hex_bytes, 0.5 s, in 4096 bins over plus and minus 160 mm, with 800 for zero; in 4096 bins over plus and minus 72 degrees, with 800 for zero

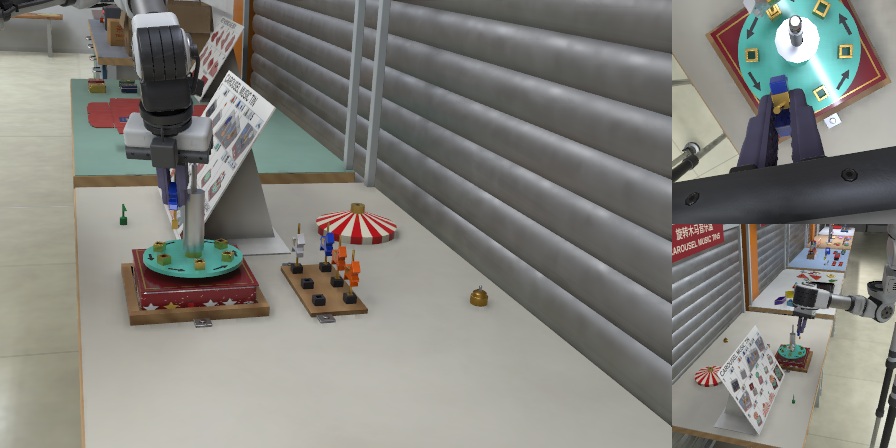R -208 337 1105, 1 93 36, 100 -1 -2, 11. Base. Camera 509, 2 31 95, 100 -7 0

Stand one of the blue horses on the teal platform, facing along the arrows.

99869BA2A7A586A8E5FFC800800800
